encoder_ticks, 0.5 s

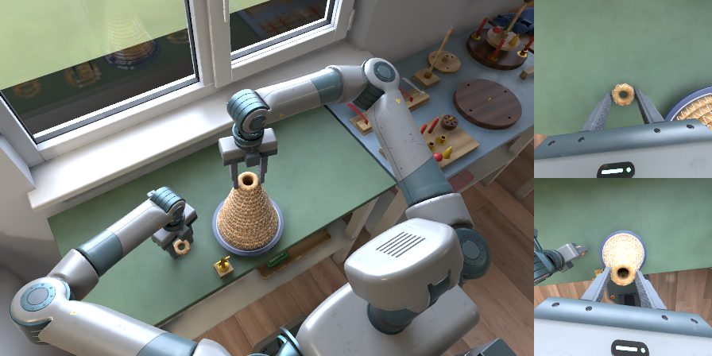R joints 104 17 -82 105 -74 98 -75, 511 1 272, 0 0 -100, -26 -97 0, 58. L joints 87 43 -102 112 -98 78 -90, 551 212 18, 0 0 -100, 34 -94 0, 57. Torso joints 609. Base. Camera 31 286 1131, 45 -32 -83, -53 -85 4
3226,2241,1118,3243,1204,3162,1198,58,3043,2537,889,3326,938,2939,1028,57,609,0,0,2048

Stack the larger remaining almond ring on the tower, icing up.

3226,2240,1118,3243,1205,3163,1198,71,3040,2536,889,3324,939,2937,1026,54,609,0,0,2048
